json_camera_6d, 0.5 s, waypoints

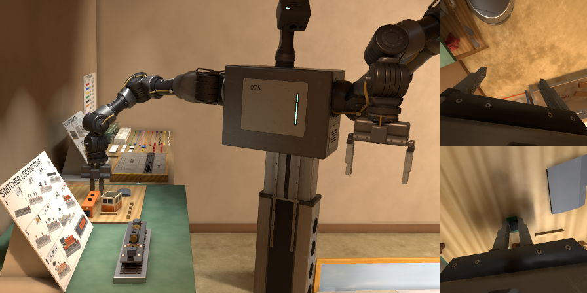R -490 191 1805, -4 98 21, 99 2 10, 19. L 350 61 1015, -4 98 21, 89 13 -44, 110. Base. Camera 605, 4 -98 -21
{"right": {"position": [-0.490, 0.191, 1.805], "rotation": [-0.097, -0.209, 0.973, 0.994, 0.019, 0.103], "gripper": 0.019}, "left": {"position": [0.350, 0.061, 1.015], "rotation": [0.453, -0.167, 0.876, 0.890, 0.131, -0.436], "gripper": 0.110}, "base": [0.000, 0.000, 0.000]}

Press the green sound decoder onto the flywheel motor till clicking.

{"right": {"position": [-0.485, 0.150, 1.789], "rotation": [-0.097, -0.209, 0.973, 0.994, 0.020, 0.103], "gripper": 0.009}, "left": {"position": [0.351, 0.061, 1.015], "rotation": [0.453, -0.167, 0.876, 0.890, 0.131, -0.436], "gripper": 0.110}, "base": [0.000, 0.000, 0.000]}
